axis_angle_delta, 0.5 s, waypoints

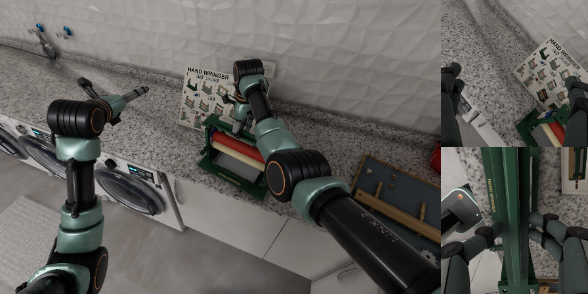R 663 -74 229, 1 0 -100, 85 -53 0, 30, tips 0 -23 144, 12 24 146, -12 24 146. L 634 288 384, 87 7 -49, 29 -87 40, 126, tips 0 75 145, 12 -74 147, -12 -74 147. Base. Head 0 49. Camera 135 1 757, 66 0 -75, 0 -100 0

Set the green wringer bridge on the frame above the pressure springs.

right position: 0.0 0.0 -1.2; gripper: 1.5; thumb: 0.0 2.5 -1.1; index: 0.0 -2.0 -0.7; middle: 0.0 -2.0 -0.7
left position: -0.1 0.0 0.0; rotation: -0.48 -0.88 0.00 0.1
base: 0.0 0.0 0.0
head: -0.1 -0.1
